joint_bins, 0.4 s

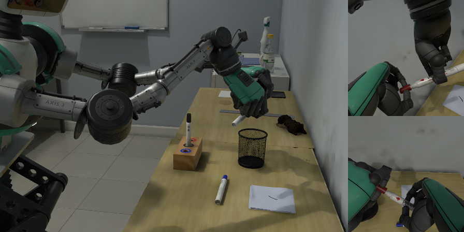R joints 86 6 -44 64 29 -98 80, 698 -41 940, 3 36 -93, 75 -62 -22, 1, tips 17 35 105, 19 57 108, 6 45 63, -10 41 57, -22 41 51. L joints 77 17 -41 64 76 -43 -26, 752 2 960, 38 -44 -81, -57 58 -58, 0, tips 18 -35 106, 19 -55 108, 7 -45 63, -10 -43 56, -22 -41 51. Torso joints 161. Base. Camera 473 -1024 1259, 3 95 -31, 100 -3 0

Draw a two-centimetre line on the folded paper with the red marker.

128 147 113 149 148 127 140 0 128 128 128 128 127 127 128 128 128 128 128 128 128 128 128 128 128 128 129 128 128 129 1 128 128 128 128 128 128 128 128 128 128 128 128 128 128 128 128 128 128 128
